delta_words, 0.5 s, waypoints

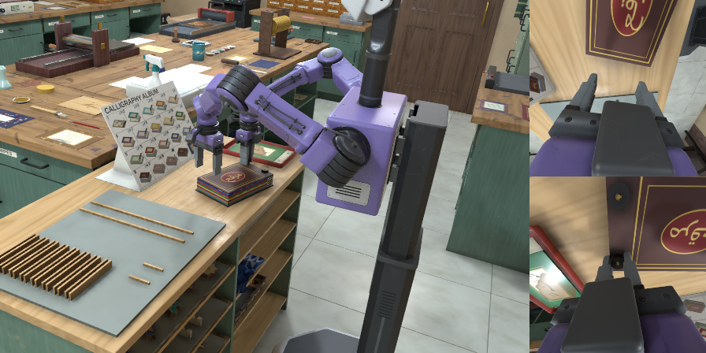R -5 749 1672, 0 100 -1, -49 -1 -87, 23. L -126 690 1461, 4 100 4, 77 0 -64, 71. Base. Camera 1614, 4 44 90, 100 -8 0

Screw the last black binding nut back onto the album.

R near 1 cw 74 tipright 1 close 23 L right 0 B500500500
